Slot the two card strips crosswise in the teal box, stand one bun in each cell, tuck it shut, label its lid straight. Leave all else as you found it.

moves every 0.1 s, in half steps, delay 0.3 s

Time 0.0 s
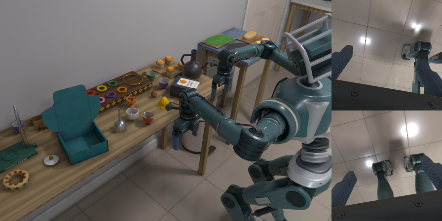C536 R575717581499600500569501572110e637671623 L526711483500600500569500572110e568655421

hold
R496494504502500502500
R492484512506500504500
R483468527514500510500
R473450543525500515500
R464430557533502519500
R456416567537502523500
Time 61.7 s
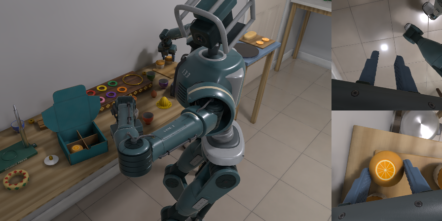C536 R513732708513592537594500467055e553650638 L470708463501600499592499539028e483642391

R504430434
R499436414500498500500
R491444398e550506484
R482452389500498500500e538508487
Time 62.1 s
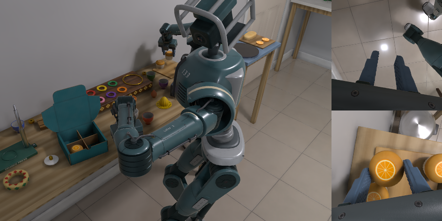C536 R513719701512592537595501467055e565650635 L470708463501600499592499539028e483642391

R474462383e518502493
R468468381498498498500e502496500
R462472381498496498500e482496507
R458476381e470498511
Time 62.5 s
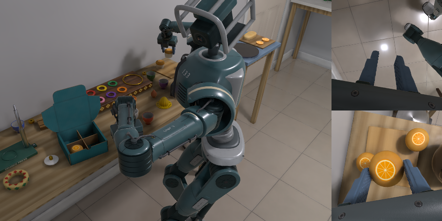C536 R510707679511592538595501469055e573651632 L470708463501600499592499539028e483642391

R456478381498498500500e456496515
R452480381498498500500e443494518
R452484381498496498500e427494518
R452486381e411490517
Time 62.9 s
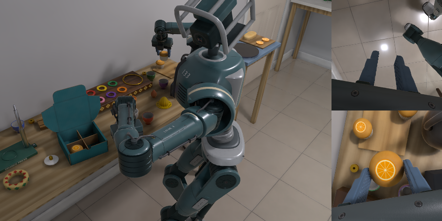C536 R501701655511592538596501471055e568650634 L470708463501600499592499539028e483642391

R452488379
R452490379500498500500
R452490381500496500500
R454492381498496500500
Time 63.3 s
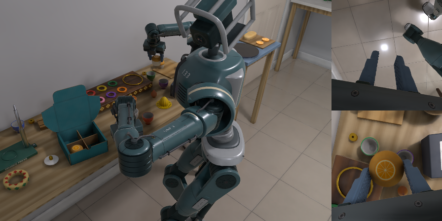C536 R490697630510592538596501472055e550648638 L470708463501600499592499539028e483642391

R454494381498496500500e371480472
R454494381e367476456
R454496381498498500500e370464440
R456498381498496500500e382448430
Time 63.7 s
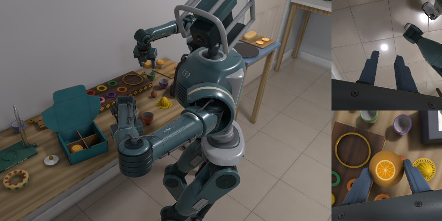C536 R479695605509592538597501475055e523644636 L470708463501600499592499539028e483642391

R456498381e389438414
R454502381500498500500e397436397
R452506381500498500500e408456393
R450508384498498500500e420482393
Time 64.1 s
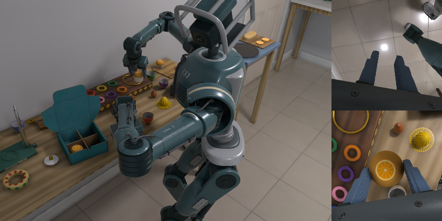C536 R468694580508592538597501477055e496634622 L470708463501600499592499539028e483642391

R450512386498496500500
R448516386
R442522390498496500500
R437526394
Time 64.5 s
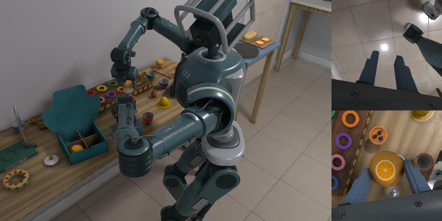C536 R457695555509592538598500478055e477629599 L470708463501600499592500539028e483642391

R429532402498496500500
R423538408
R415546421
R410550433498496502500
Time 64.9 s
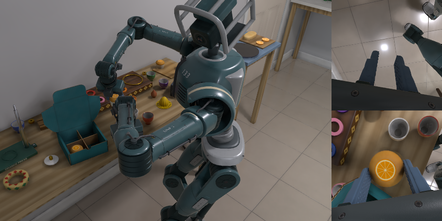C536 R444700532508592539598500480055e467634575 L470708463501600499592499539028e483642391

R416548449
R427542462
R443530478498498500500
R460522487
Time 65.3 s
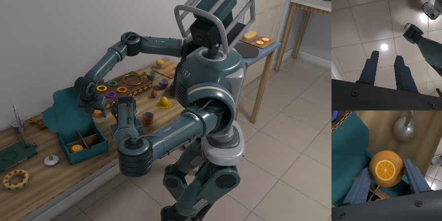C536 R425709516507592538598500482055e466644551 L470708463501600499592499539028e483642391

R478512497
R492506500500498502500
hold
hold
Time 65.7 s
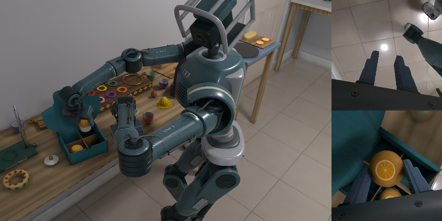C536 R415715512507592538598500482055e469651537 L470708463501600499592499539028e483642391

hold
hold
R500502506
R500508512
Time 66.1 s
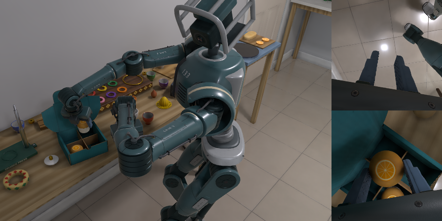C536 R414715512506592538599501483055e469651537 L470708463501600499592499539028e483642391

R501518522
R503528526
R501538528
R501542524
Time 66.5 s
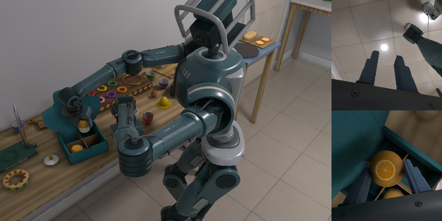C536 R415717514506592538599501483055e468651540 L470708463501600499592499539028e483642391

R503544516
R502542510
R502540506
R500534504
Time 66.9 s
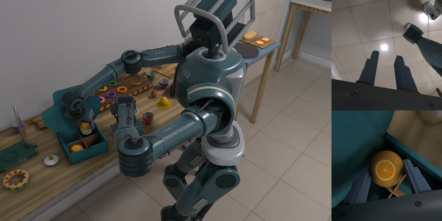C536 R415726520506592538599501483055e467655545 L470708463501600499592499539028e483642391

R500528502
R500522502
R500514500
R500506500500500500504
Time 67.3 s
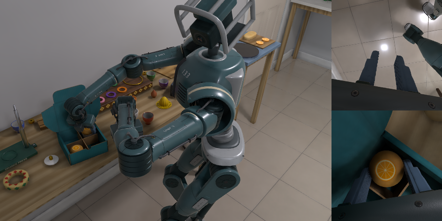C536 R415733521506592538599500483055e468660544 L470708463501600499592499539028e483642391

R500502500
hold
hold
hold
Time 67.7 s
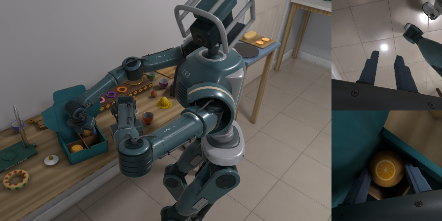C536 R415735521506592538599501483059e468661543 L470708463501600499592499539028e483642391

hold
R500496500
R500490498
R498478498
R500466494
R502452488
R505442484
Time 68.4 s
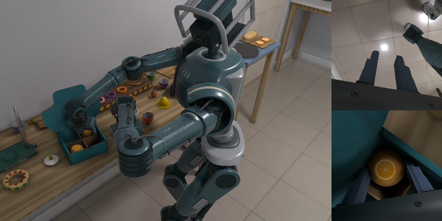C536 R415734520506592538599501483059e468660544 L470708463501600499592499539028e483642391

R522436485500498500500
R542436493500496500500
R562444510502492500500
R579454527502492500511
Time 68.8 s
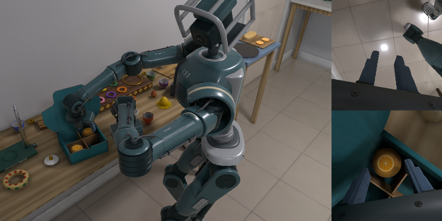C536 R416723518506592538599501483059e466652547 L470708463501600499592499539028e483642391

R590460547500492500500
R592466567500490498500
R585474585500490498500
R573480598500490498500
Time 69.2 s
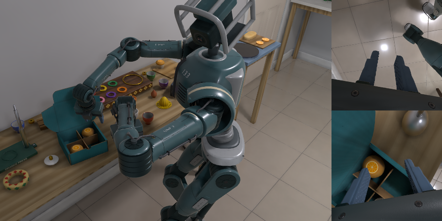C536 R431712520503592539599501489068e465641564 L470708463501600499592499539028e483642391

R561488606502490498500
R554494612502490498500
R548500619500492498500
R542504623500492498500
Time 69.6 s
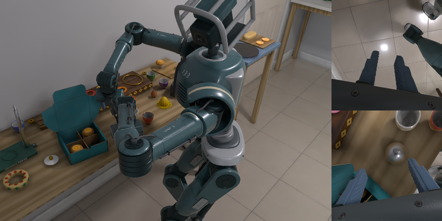C536 R448706538500592538600501497070e471635588 L470708463501600499592499539028e483642391

R536506625502490500500
R532508623502490500500
R530510623502490498500
R530512623502490498500
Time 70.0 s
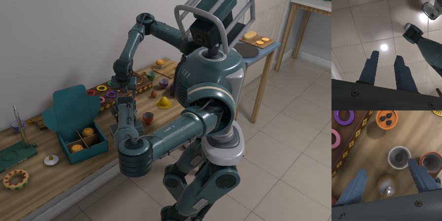C536 R459706563498592538600501504070e486634612 L470708463501600499592499539028e483642391

R530514623502490500500
R530514623500490500500
R530514623500490500500
R530514623502490498500
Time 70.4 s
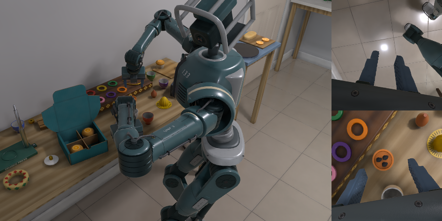C536 R467708589495592538599501512070e510639631 L470708463501600499592499539028e483642391

R528514621502490498500
R528514621500490500500
R532514621500490500500e614542494
R534514621502490500500e600540487
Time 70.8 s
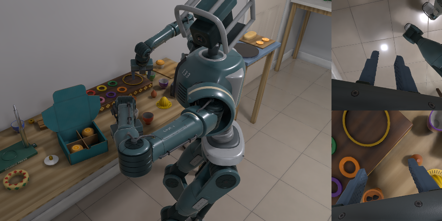C536 R474711615492592538598501520070e540647638 L470708463501600499592499539028e483642391

R532514621502490500500e584532483
R532514619500490500500e566518484
R534512621500490500500e552514484
R536510619502490500500e538510487
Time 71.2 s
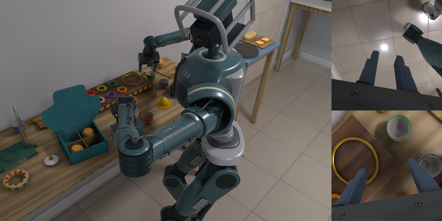C536 R481715640489592537596501527070e562655636 L470708463501600499592499539028e483642391

R536510619502488500500e528508489
R536510617500488500500e520508491
R533508607500490500500e508506496
R529506591500492500500e498504500
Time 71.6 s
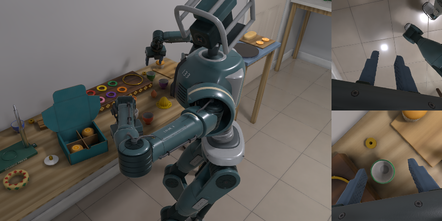C536 R490717666486592537594501534070e571658632 L470708463501600499592499539028e483642391

R522504567500494500500
R513502542502496500500
R507500520502498500500
hold
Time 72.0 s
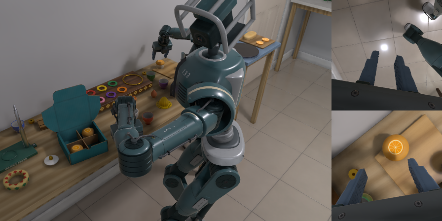C536 R498719688484592535592501540070e571658632 L470708463501600499592499539028e483642391

hold
R498508502
R498516504
R498528504
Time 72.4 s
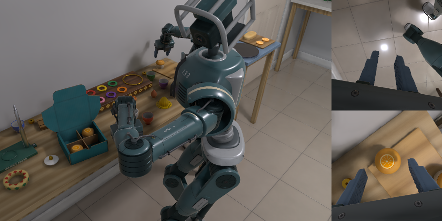C536 R499719692483592535591501541070e571658632 L470708463501600499592499539028e483642391

R496536504
R496544506
R496546508500500500497e482506505
R496538506
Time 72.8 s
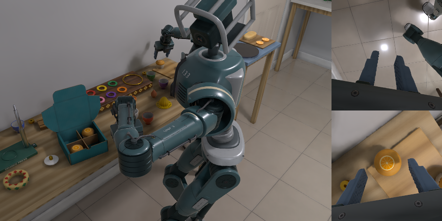C536 R499724692483592536591500541070e569658633 L470708463501600499592499539028e483642391

R496526504500500500497
R498516502
R500508502500500500497
hold
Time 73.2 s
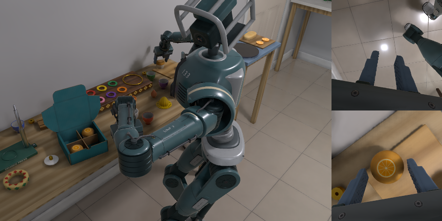C536 R498732694483592535591500541064e565658634 L470708463501600499592499539028e483642391

R500500500500500500497
hold
R500500500500500500497
hold
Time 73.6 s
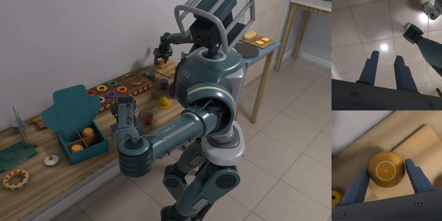C536 R498734694484592536591500541058e565658635 L470708463501600499592499539028e483642391

R500500500
hold
hold
hold
